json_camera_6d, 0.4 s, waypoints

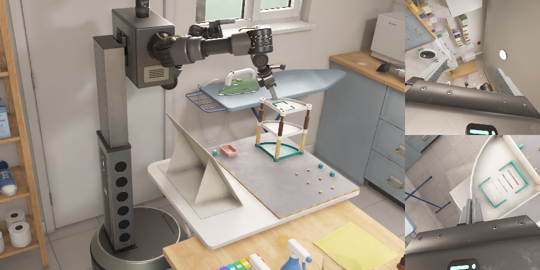R 337 -179 2087, 40 79 47, 9 48 -87, 3. L 162 -520 2217, 96 -4 -27, -25 -52 -82, 110. Base. Camera 2010, 4 -87 -48
{"right": {"position": [0.337, -0.179, 2.087], "rotation": [0.911, -0.396, -0.116, 0.095, 0.475, -0.875], "gripper": 0.003}, "left": {"position": [0.162, -0.520, 2.217], "rotation": [0.111, -0.855, 0.507, -0.249, -0.518, -0.818], "gripper": 0.110}, "base": [0.000, 0.000, 0.000]}

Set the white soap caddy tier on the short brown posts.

{"right": {"position": [0.336, -0.161, 2.098], "rotation": [0.912, -0.393, -0.114, 0.094, 0.473, -0.876], "gripper": 0.000}, "left": {"position": [0.163, -0.520, 2.218], "rotation": [0.111, -0.854, 0.508, -0.248, -0.518, -0.818], "gripper": 0.110}, "base": [0.000, 0.000, 0.000]}
